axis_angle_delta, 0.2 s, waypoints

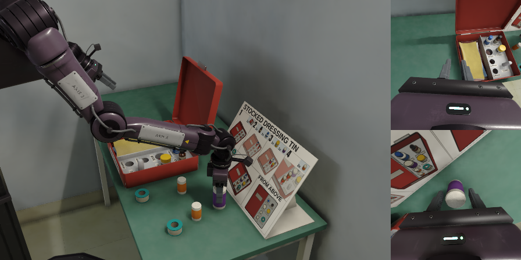R 512 -405 59, 0 0 -100, -72 -70 0, 62. L 464 219 263, 62 -34 -71, -48 -87 0, 24. Base. Camera -151 -1089 868, 54 67 -51, 78 -63 0

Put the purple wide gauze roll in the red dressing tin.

right position: 0.0 0.1 0.0
left position: 0.0 0.0 0.0
base: 0.0 0.0 0.0
